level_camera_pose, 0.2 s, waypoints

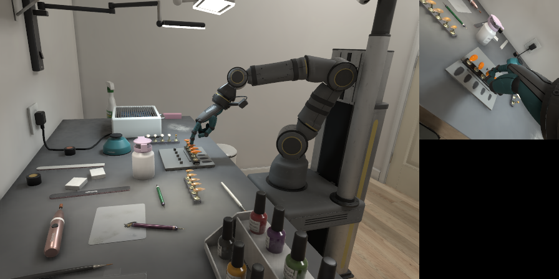R 3 284 863, 5 100 1, -96 5 -28, 0, tips 27 66 79, 24 92 102, 5 34 54. Base. Camera 1093, 1 31 95, 100 -4 0
R501571466505600501404505472000t500500500i500500500m500500500 B500500500

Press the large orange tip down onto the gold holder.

R501569463505600502404506472000i500499500
